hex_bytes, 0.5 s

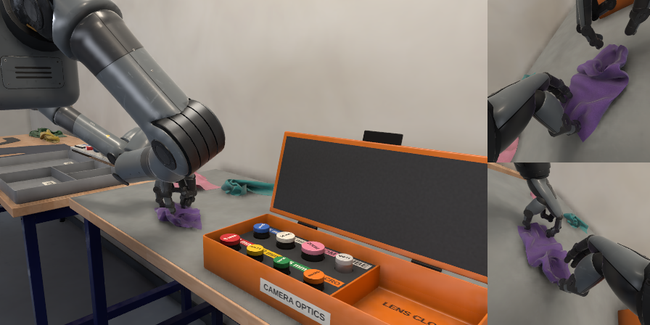R -176 333 1002, 5 99 10, 51 -11 85, 34, tips 17 22 123, 26 73 124, 6 73 124, -13 40 66. L -221 379 1154, 2 100 0, -100 2 0, 50, tips 17 -13 123, 27 -80 124, 6 -80 125, -13 -40 67. Camera 397, 0 21 98, 100 0 0

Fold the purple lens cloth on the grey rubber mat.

87276C99E8757DE97FA0B8007C77FE7FF80480080080381480080081380080080080080080079E7FE80180D800800800800800800800800800
